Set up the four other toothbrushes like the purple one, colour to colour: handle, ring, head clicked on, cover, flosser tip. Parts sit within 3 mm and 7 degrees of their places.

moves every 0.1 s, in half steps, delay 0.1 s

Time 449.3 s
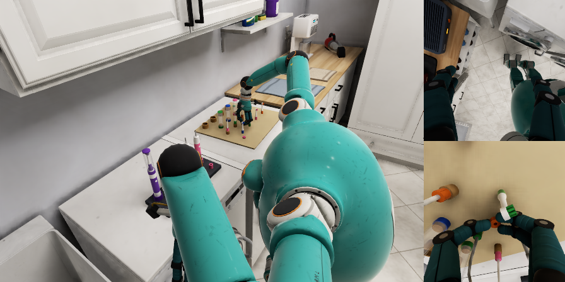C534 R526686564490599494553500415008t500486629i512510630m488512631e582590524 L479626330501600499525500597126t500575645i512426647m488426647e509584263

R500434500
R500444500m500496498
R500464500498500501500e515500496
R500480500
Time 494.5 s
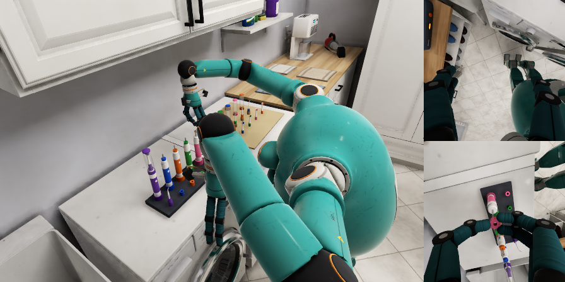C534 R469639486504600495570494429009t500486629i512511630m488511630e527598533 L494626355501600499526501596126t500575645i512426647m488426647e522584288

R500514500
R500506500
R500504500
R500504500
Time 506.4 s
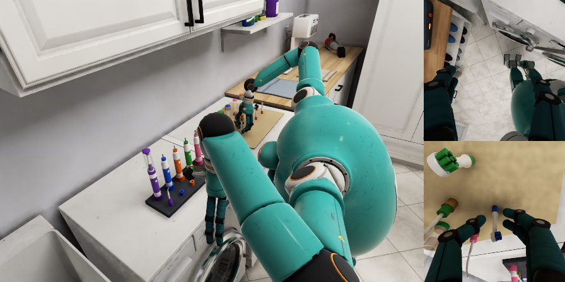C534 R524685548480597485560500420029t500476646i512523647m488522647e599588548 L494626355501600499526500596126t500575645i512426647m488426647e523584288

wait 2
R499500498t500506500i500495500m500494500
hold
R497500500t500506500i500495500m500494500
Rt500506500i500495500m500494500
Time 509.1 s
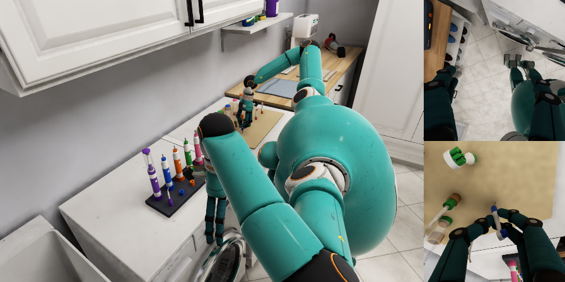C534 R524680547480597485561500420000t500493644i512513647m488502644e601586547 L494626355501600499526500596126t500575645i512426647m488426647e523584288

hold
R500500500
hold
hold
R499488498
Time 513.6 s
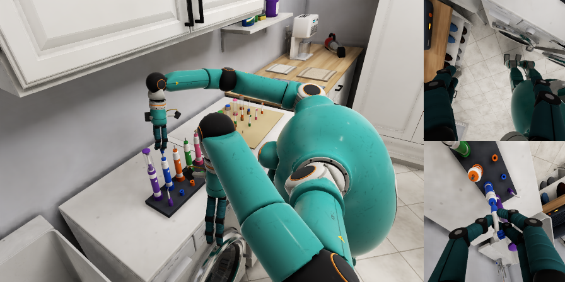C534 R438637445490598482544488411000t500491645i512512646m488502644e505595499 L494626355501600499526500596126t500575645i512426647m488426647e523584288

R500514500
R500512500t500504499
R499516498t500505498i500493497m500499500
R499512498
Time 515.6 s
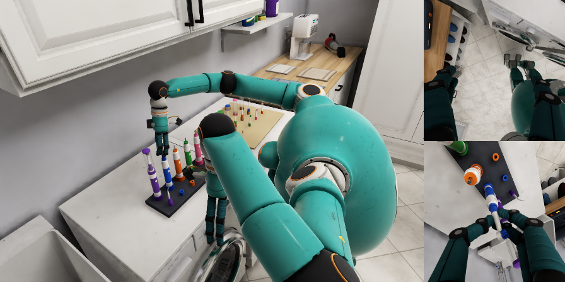C534 R438643445490598481544487411000t500493644i512513646m488502644e504599501 L494626355501600499526500596126t500575645i512426647m488426647e522584288

R500494500
hold
R500500500
R500504500
R498506501
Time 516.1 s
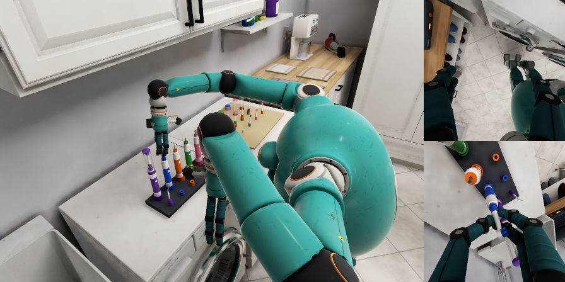C534 R438643445490598481544488411000t500494645i512513647m488502644e504599500 L494626355500600499526500596126t500575645i512426647m488426647e523584288

hold
R500506500
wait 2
R500506500500494500500
R500506500501486502500
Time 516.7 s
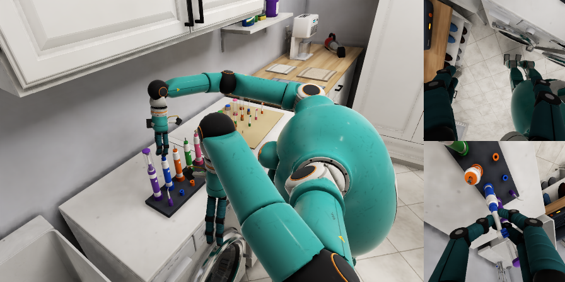C534 R438643445489598481544488411000t500494645i512513647m488502644e504599500 L494626355501600499526500596126t500575645i512426647m488426647e523584288

R499506498501484502500
R499506498500486500500
R500506500502490499500t500510495i500488496m500496499
hold
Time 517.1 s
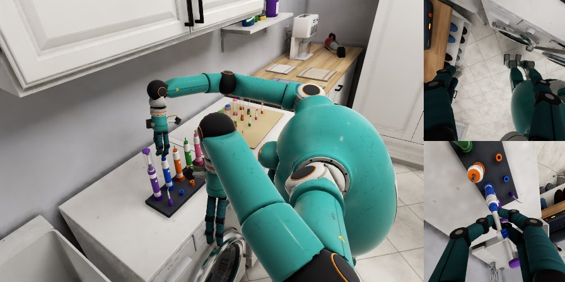C534 R438643445491598480553488416000t500494645i512513647m488502644e504599500 L494626355501600499526500596126t500575645i512426647m488426647e523584288

hold
hold
Rt500505498i500494498m500498499
Rt500501500i500499500m500501500
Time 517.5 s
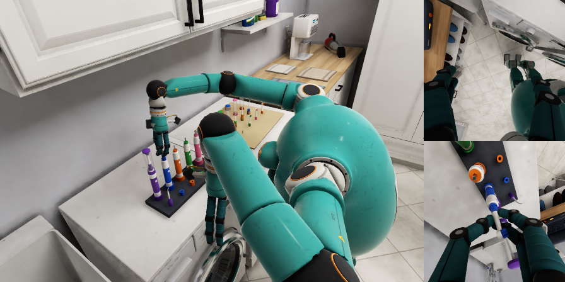C534 R438643445492598481554488417000t500494645i512513647m488502644e504599499 L494626355501600499526500596126t500575645i512426647m488426647e523584288

R500508500t500498500i500501500m500502500
Rt500497500i500502500m500503500
Rt500496500i500503500m500504500
Rt500491500i500507499m500511501
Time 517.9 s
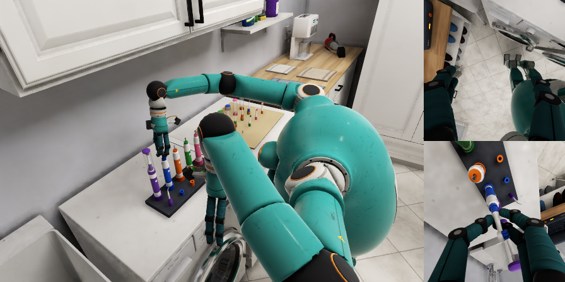C534 R438644445492598481555489417003t500490645i512516647m488505644e504600499 L494626355501600499526500596126t500575645i512426647m488426647e523584288

Rt500486500i500511499m500516501
Ri500507500m500514502
Ri500501500m500510501
Rm500505501
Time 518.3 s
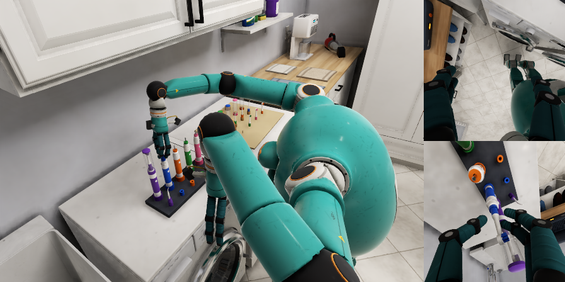C534 R438644445492598481555489417027t500478645i512525647m488519646e504600499 L494626355501600499526500596126t500575645i512426647m488426647e523584288

hold
hold
R500488500
R500472500
R500448500
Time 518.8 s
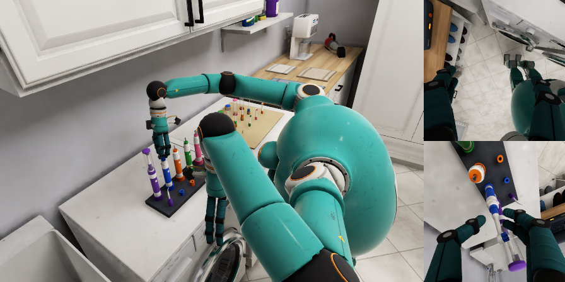C534 R438643445492598481555489417029t500476645i512523646m488522646e504599499 L494626355501600499526500596126t500575645i512426647m488426647e523584288

R500434500
R506440501
R514458504
R534474516
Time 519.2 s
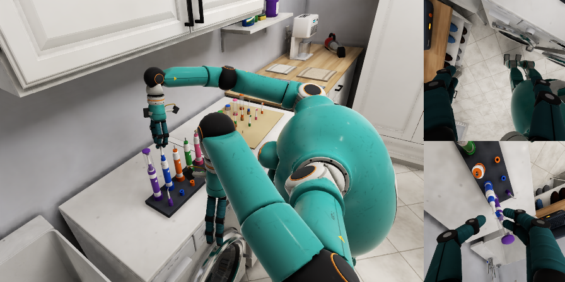C534 R439630445492598481555489417029t500476645i512523646m488522646e505592497 L494626355501600499526500596126t500575645i512426647m488426647e523584288

R557482526
R575490539
R587494548
R590500554499502498500
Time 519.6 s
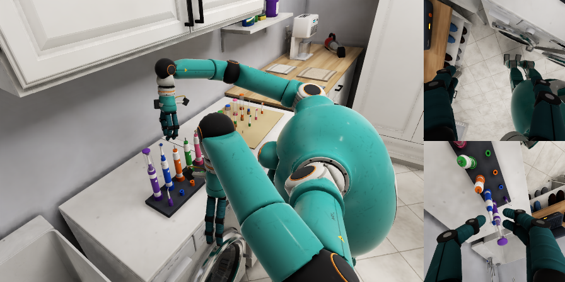C534 R453626452491598481554489417029t500476645i512523646m488522646e513591515 L494626355501600499526500596126t500575645i512426647m488426647e523584288

R589502559
R586506564500502500500
R581508568501504502500
R576512575500506500500
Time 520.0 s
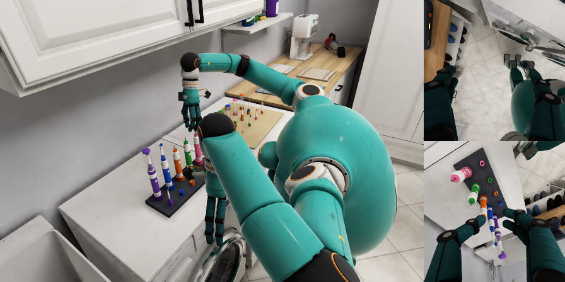C534 R469626464490598481553490416029t500476645i512523646m488522646e524591529 L494626355501600500526500596126t500575645i512426647m488426647e523584288

R567514580502504499500
R562516583503504500500
R558518587503506500500
R553518591501506502500
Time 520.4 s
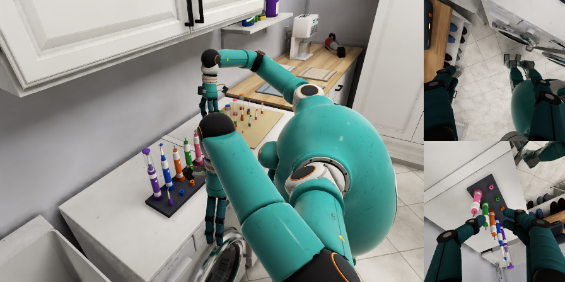C534 R485629481487598483550491414029t500476645i512523646m488522646e544593543 L494626355501600500526500596126t500575645i512426647m488426647e523584288

R549520592501506502500
R546522592504506502500
R544522593504508502500
R544522593503508503500
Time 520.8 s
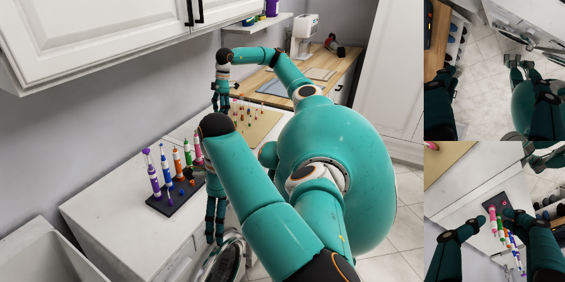C534 R497635504485598485545493411029t500476645i512523646m488522646e573592551 L494626355501600499526500596126t500575645i512426647m488426647e523584288

R546524592503508503500
R549526592505510503500
R550526588505510503500
R558526587505510503500
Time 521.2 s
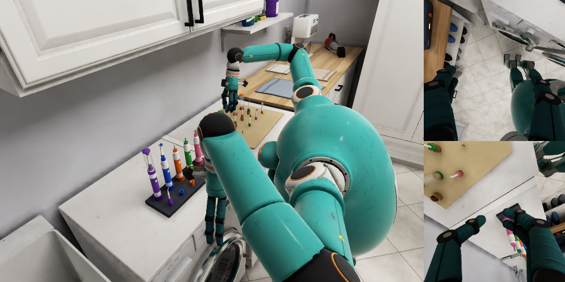C534 R507640525481597488539496408029t500476645i512523646m488522646e594587549 L494626355501600499526500596126t500575645i512426647m488426647e523584288

R560524583504510505500e579474470
R562524583503508503500
R565522584504506502500
R564522582503506500500
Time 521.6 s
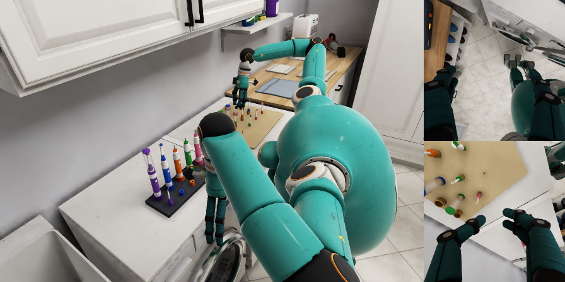C534 R521646543478597490533498406029t500476645i512523646m488522646e610582542 L494626355501600499526500596126t500575645i512426647m488426647e523584288

R564518585503506500500
R562516586
R559514589503502500500
R557516590
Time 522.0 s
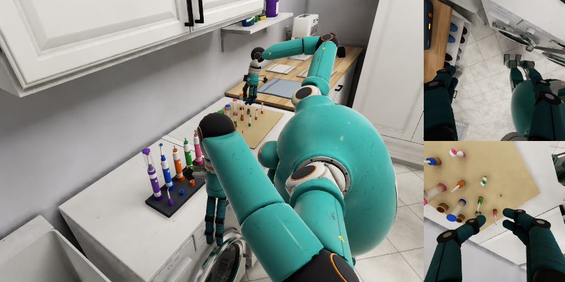C534 R533649560477597492530499405029t500476645i512523646m488522646e616580538 L494626355501600499526500596126t500575645i512426647m488426647e523584288

R559516589e506510501
R556518588
R556522588
R555526587
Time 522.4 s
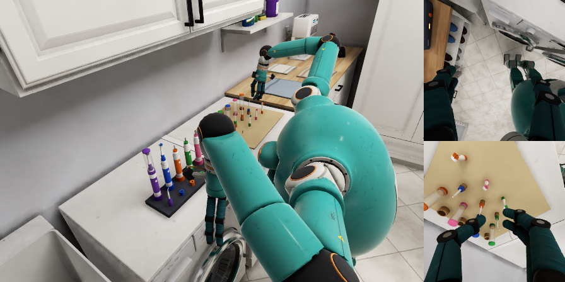C534 R545653579477597492530499405029t500476645i512523646m488522646e617581538 L494626355501600499526500596126t500575645i512426647m488426647e523584288

R551532585503500500500
R542540571
R534544555
R519544533
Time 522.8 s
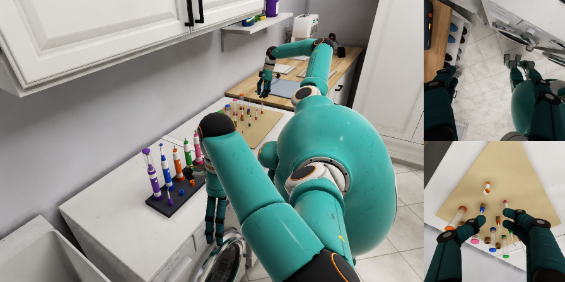C534 R556660597476597492530499405029t500476645i512523646m488522646e612584542 L494626355501600499526500596126t500575645i512426647m488426647e523584288

R510540515
R504526505
R501512502
R500506500502500499500
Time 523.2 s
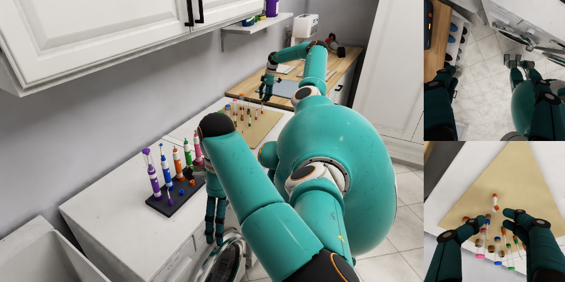C534 R559669602476597492530500405029t500476645i512523646m488522646e608587544 L494626355501600499526500596126t500575645i512426647m488426647e523584288

R500506500
hold
hold
hold
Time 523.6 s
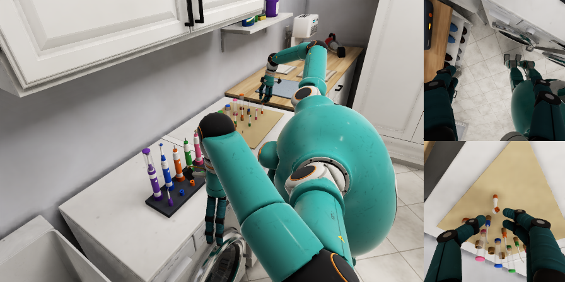C534 R559670602477597493530500405029t500476645i512523646m488522646e608587545 L494626355501600499526500596126t500575645i512426647m488426647e523584288

R496508498
R493520495
R495540497
R499554498
R500554500
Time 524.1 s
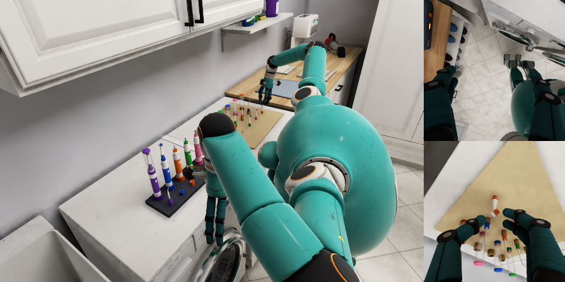C534 R558676601477597493530500405029t500476645i512523646m488522646e605589546 L494626355501600499526500596126t500575645i512426647m488426647e523584288

R501542502
R498528501
R500516500
R500508500
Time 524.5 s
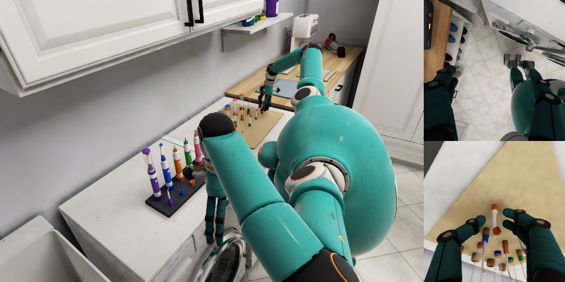C534 R558684601476597492530500405029t500476645i512523646m488522646e603590548 L494626355501600499526500596126t500575645i512426647m488426647e523584288

R500506500
hold
R500502500
hold
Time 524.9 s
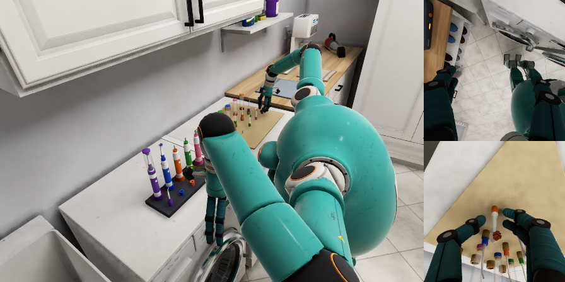C534 R558686601476597492530500405029t500476645i512523646m488522646e602591548 L494626355501600499526500596126t500575645i512426647m488426647e523584288

hold
R500498500t500504500i500495500m500495500
R498496501
R498496501i500495500m500495500
Rt500504500i500495500m500495500
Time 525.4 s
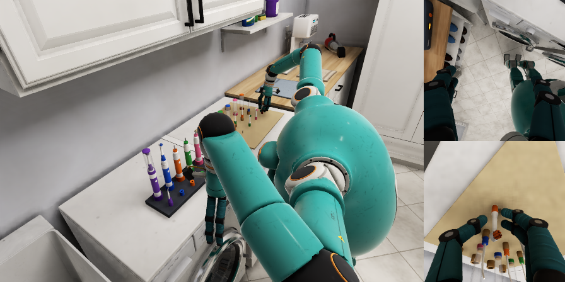C534 R557685601476597493530500405021t500480645i512518646m488518646e602591548 L494626355501600499526500596126t500575645i512426647m488426647e523584288

Ri500495500m500495500
Rt500504500i500495500m500495500
Rt500504501i500495500m500495500
Ri500495500m500495500
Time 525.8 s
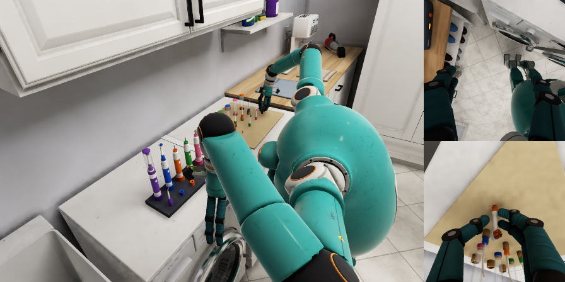C534 R557685601476597493530500405011t500484645i512513647m488512647e602591548 L494626355501600499526500596126t500575645i512426647m488426647e523584288

Rt500504500i500495500m500495500
Rt500505500i500499500m500495500
Rt500505500m500495500
Rt500503500i500501500
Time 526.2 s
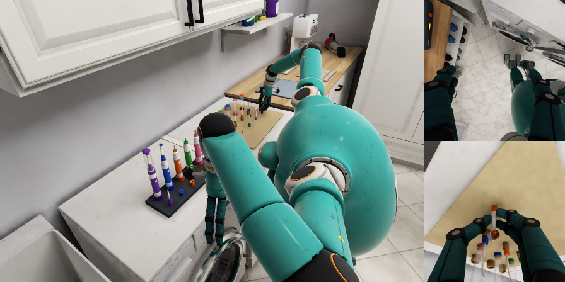C534 R557685601476597493530500405003t500489646i512511647m488506647e602591548 L494626355501600499526500596126t500575645i512426647m488426647e523584288

Rt500503498i500494498m500497499
R500500500t500507496i500489496m500495497
Rt500511494i500486494m500493495
Rt500510495i500488495m500494497
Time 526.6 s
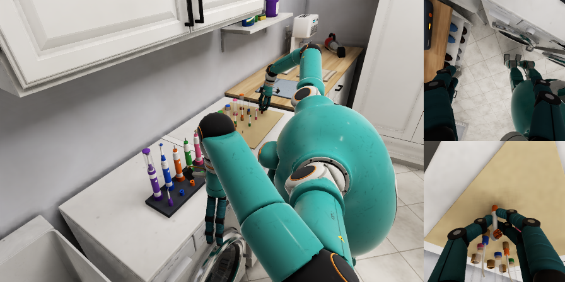C534 R558685601476597492530500405000t500491645i512510647m488502645e602591548 L494626355501600499526500596126t500575645i512426647m488426647e523584288

R498494501t500506497i500490496m500498499
R498488501t500502499i500493498m500501501
R500482500
R500480500t500503499
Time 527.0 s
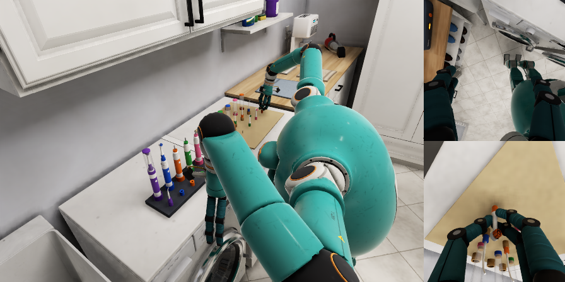C534 R558683601477597492530500405000t500490645i512510647m488501644e603590548 L494626355501600499526500596126t500575645i512426647m488426647e523584288

R498484501
R498490501
R500494500
R502494499
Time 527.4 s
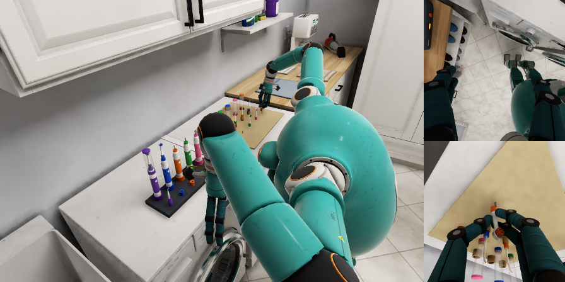C534 R557680602476597493530500405000t500490645i512509647m488501645e604589547 L494626355501600499526500596126t500575645i512426647m488426647e523584288

hold
R500498500
hold
hold
hold
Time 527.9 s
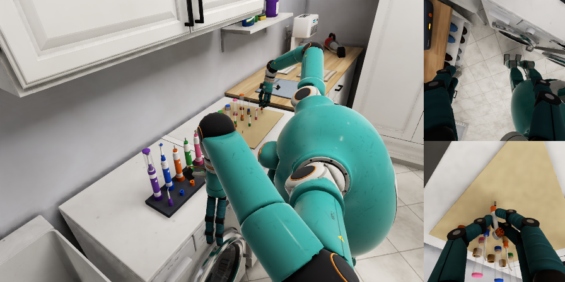C534 R558679602476597493530500405000t500490645i512509647m488501645e604589547 L494626355501600499526500596126t500575645i512426647m488426647e523584288

R499488498
R495474494
R486456483e524492488
R476444470
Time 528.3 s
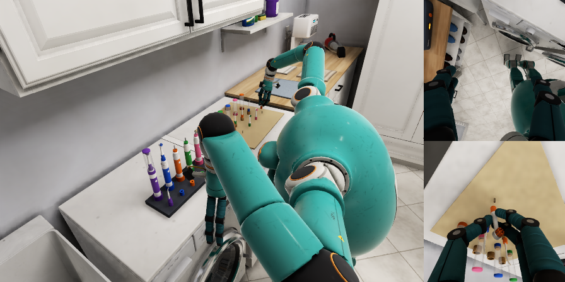C534 R556674600477597493530500405000t500490645i512509647m488501645e607588545 L494626355501600499526501596126t500575645i512426647m488426647e523584288

R461440452
R450444438497502500500
R441452430
R437460425497502500500
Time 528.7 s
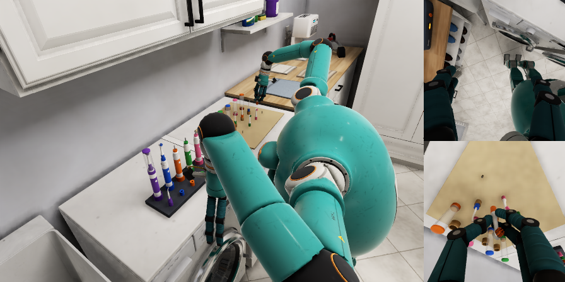C534 R546661587477597493529500404000t500490645i512509647m488501645e612584541 L494626355501600499526501596126t500575645i512426647m488426647e523584288

R436464424i500493497e505496496
R436466424497504500500e498502501
R435468419497506500500e491502505
R437472419496504498500
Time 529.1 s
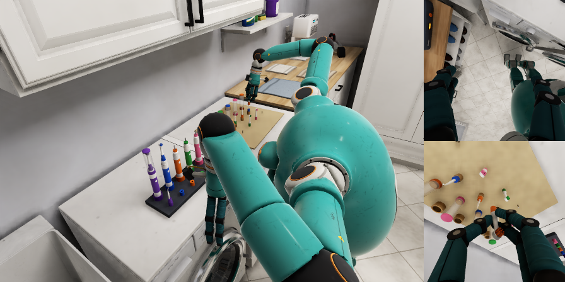C534 R532654570478597493526499403000t500490645i512509647m488501645e612583541 L494626355501600499526501596126t500575645i512426647m488426647e522584289

R439470421496504498500
R437472419496506498500
R437472419496508498500
R439472418496508498500
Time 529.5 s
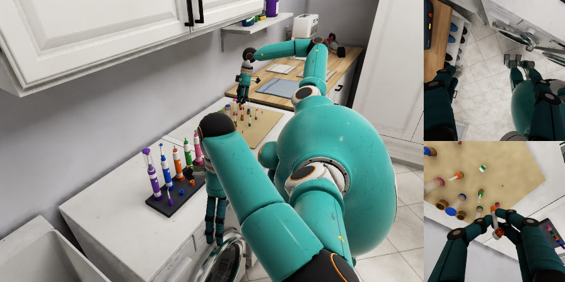C534 R520648555479597493522497403000t500490645i512509647m488501645e607584543 L494626355501600499526501596126t500575645i512426647m488426647e523584289

R439472418496506498500
R439472418496506498500
R439470418496508498500
R439470418496508498500
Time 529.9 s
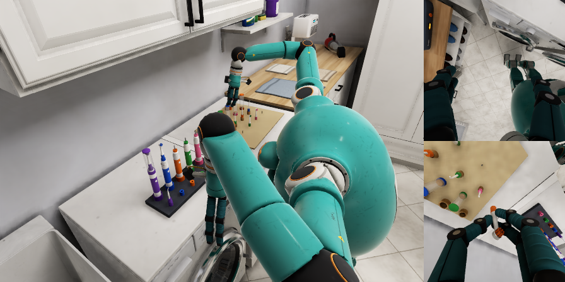C534 R505640534480598492516495401000t500490645i512509647m488501645e592589549 L494626355501600499526501596126t500575645i512426647m488426647e523584289

R437470419496506498500e414512511
R437470419496506498500e410510506
R439468418497506500500e403510498
R440476420496506498500e402508490
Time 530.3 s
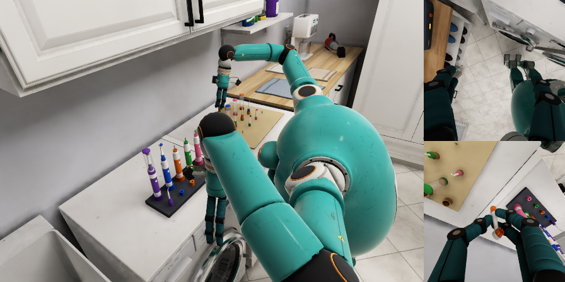C534 R492633516481598492511494401000t500490645i512509647m488501645e571591551 L494626355501600499526501596126t500575645i512426647m488426647e522584288

R437474419497506500500
R437474419497504500500
R439480418
R438478417497502500500
